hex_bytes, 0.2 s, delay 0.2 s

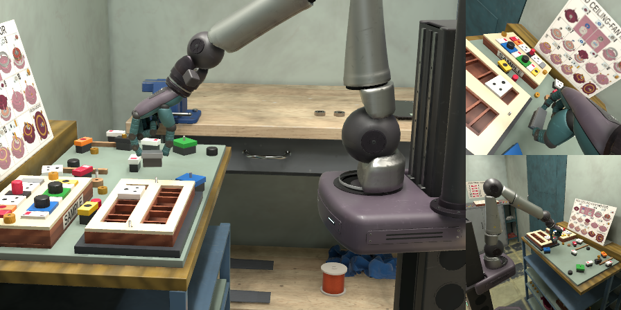R -167 440 1488, 0 100 0, -100 0 -4, 24, tips 15 20 124, 16 73 125, 6 44 64, -10 41 57, -22 41 52. Base. Camera 547, 0 29 96, 100 0 0

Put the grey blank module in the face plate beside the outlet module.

9298488357FD806862E818008008008008008008008008007FB80E7F8800800800800800800
